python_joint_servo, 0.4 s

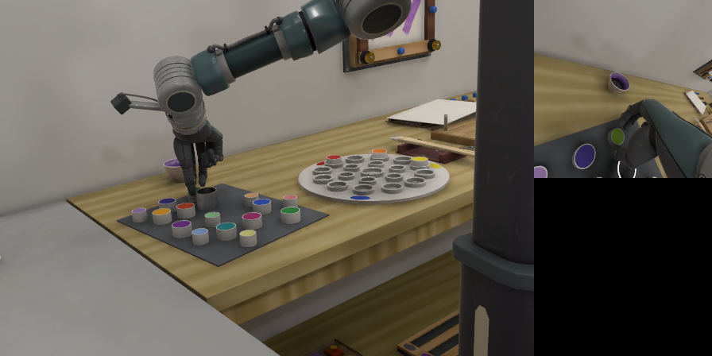R joints 46 -12 -87 49 10 -79 106, 533 155 36, 0 1 -100, 87 -49 0, 33, tips 15 23 124, 23 71 125, 6 71 126, -10 40 66, -22 39 59. Torso joints 872. Base. Camera -471 439 372, 87 -37 -31, -41 -91 -7
arm.servo_j([0.800, -0.203, -1.510, 0.853, 0.181, -1.370, 1.846])
arm.gripper.move(0.033)
arm.move_thumb(0.015, 0.023, 0.124)
arm.move_index(0.023, 0.071, 0.125)
arm.move_middle(0.006, 0.071, 0.126)
arm.move_ring(-0.010, 0.040, 0.066)
arm.move_little(-0.022, 0.039, 0.059)
torso.move(0.872)
base.move(0.000, 0.000, 0.000)

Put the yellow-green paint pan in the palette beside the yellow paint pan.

arm.servo_j([0.787, -0.227, -1.513, 0.790, 0.170, -1.329, 1.849])
arm.gripper.move(0.024)
arm.move_thumb(0.015, 0.027, 0.124)
arm.move_index(0.023, 0.067, 0.125)
arm.move_middle(0.006, 0.065, 0.125)
arm.move_little(-0.021, 0.039, 0.059)
